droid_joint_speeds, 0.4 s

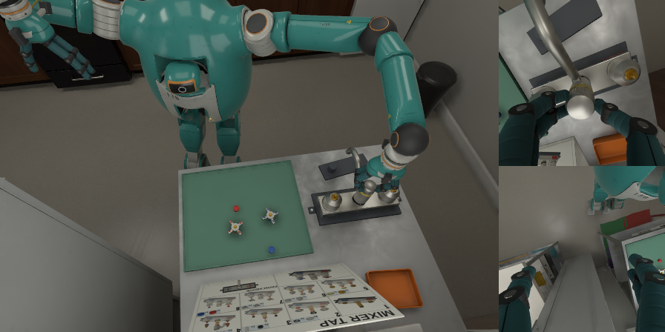R joints 120 86 -66 117 131 -110 -24, 289 -247 389, 0 0 -100, 0 100 0, 126, tips 0 -75 146, 12 74 147, -12 74 147. L joints 74 99 -77 78 -73 81 76, 396 598 138, 0 -1 -100, 15 99 -1, 30, tips 0 24 145, 12 -25 146, -12 -22 146. Torso joints 486. Base. Camera 794 307 877, -50 -7 -86, -13 99 -1

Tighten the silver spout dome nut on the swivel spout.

[0.00, -0.01, 0.00, 0.00, 0.00, 0.00, 0.00, 0.00, 0.000, 0.000, 0.000, 0.000, 0.000, 0.000, 0.000, 0.000, 0.000, -0.12, -0.01, 0.14, -0.01, -0.02, 0.01, -2.09, 0.88, 0.000, 0.000, 0.000, 0.000, 0.000, 0.000, 0.000, 0.000, 0.000, 0.000, 0.000, 0.000, 0.000]
